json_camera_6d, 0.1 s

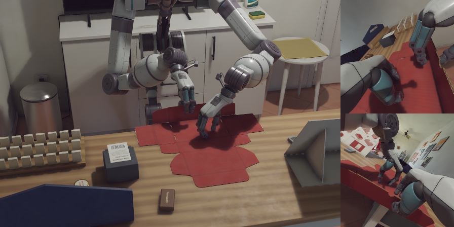R 80 -21 1999, 9 98 19, 17 17 -97, 25, tips 21 35 153, 30 81 155, 6 81 154. L 162 68 1929, -5 82 56, 76 -34 56, 40, tips 21 -28 153, 30 -88 155, 6 -88 154. Base. Camera 1902, 0 -84 -54
{"right": {"position": [0.080, -0.021, 1.999], "rotation": [0.982, -0.116, 0.148, 0.167, 0.174, -0.971], "gripper": 0.025, "thumb": [0.021, 0.035, 0.153], "index": [0.030, 0.081, 0.155], "middle": [0.006, 0.081, 0.154]}, "left": {"position": [0.162, 0.068, 1.929], "rotation": [-0.651, -0.452, 0.610, 0.757, -0.339, 0.558], "gripper": 0.040, "thumb": [0.021, -0.028, 0.153], "index": [0.030, -0.088, 0.155], "middle": [0.006, -0.088, 0.154]}, "base": [0.000, 0.000, 0.000]}

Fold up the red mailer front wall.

{"right": {"position": [0.079, -0.019, 2.005], "rotation": [0.983, -0.112, 0.146, 0.165, 0.186, -0.969], "gripper": 0.026, "thumb": [0.021, 0.035, 0.153], "index": [0.030, 0.081, 0.155], "middle": [0.006, 0.081, 0.155]}, "left": {"position": [0.163, 0.081, 1.938], "rotation": [-0.649, -0.458, 0.607, 0.759, -0.334, 0.559], "gripper": 0.043, "thumb": [0.019, -0.026, 0.153], "index": [0.030, -0.088, 0.155], "middle": [0.007, -0.090, 0.155]}, "base": [0.000, 0.000, 0.000]}
